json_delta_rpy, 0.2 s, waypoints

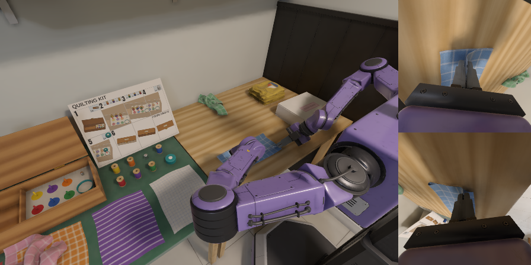R 369 -33 30, 41 41 -81, -89 0 -45, 2. L 407 222 26, 45 -13 -88, 89 0 45, 6. Base. Camera 11 646 717, 63 -39 -67, -54 -84 -2

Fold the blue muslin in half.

{"right": {"position": {"x": -9.5, "y": -1.0, "z": 0.0}, "rotation": {"roll": -0.1, "pitch": 1.4, "yaw": 0.0}, "grip": 0.03}, "left": {"position": {"x": -10.3, "y": -0.3, "z": 0.0}, "rotation": {"roll": -0.2, "pitch": 1.9, "yaw": 0.0}, "grip": 0.04}, "base": {"forward": 0.1, "left": 0.0, "turn_left": 0.0}}
